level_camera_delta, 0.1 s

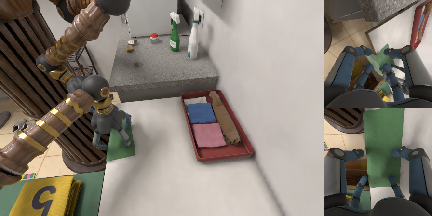R -239 578 368, -5 100 0, 79 4 -61, 111, tips 0 -66 179, 66 0 179, 0 65 179, -65 0 179. L -329 534 535, 65 74 -17, 69 -48 55, 53, tips 0 36 179, 36 0 179, 0 -37 179, -36 0 179. Base. Camera 1419, -4 74 68, 100 5 0

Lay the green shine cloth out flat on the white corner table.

R503503501501500502502t500500500i500500500m501502501r500500500 L500500500500500500499t500500500i500500500m500500500r500500500 B500500500
